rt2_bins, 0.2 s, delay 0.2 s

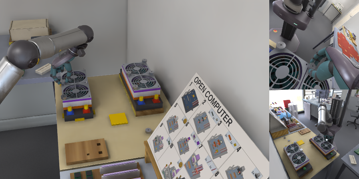R 474 241 99, 0 0 -100, -98 18 0, 18, tips 15 30 124, 24 63 125, 6 62 125, -10 40 63, -21 39 57. Base. Camera 246 -1001 848, 36 76 -54, 91 -41 2

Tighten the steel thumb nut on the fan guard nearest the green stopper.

0 128 128 129 127 128 47 250 128 128 128 128 128 128 128 128 128 128 128 127 128 128 128 128 128 128
